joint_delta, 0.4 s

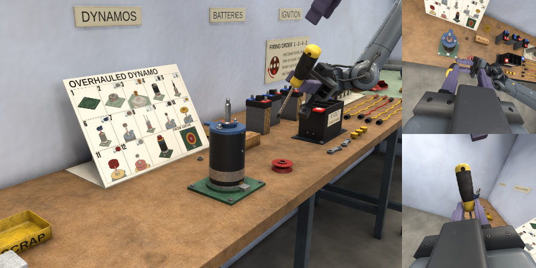R joints 28 1 -104 26 52 59 43, 394 106 283, 12 98 15, 85 -18 50, 26. L joints -24 6 -12 136 -32 -73 40, 361 102 426, 53 -27 -80, -17 -96 21, 46. Torso joints 773. Base. Camera 143 942 427, 49 -82 -30, -86 -52 -1

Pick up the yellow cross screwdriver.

R497496510492493509494474 L446394647508268528503500 T502 B500500500
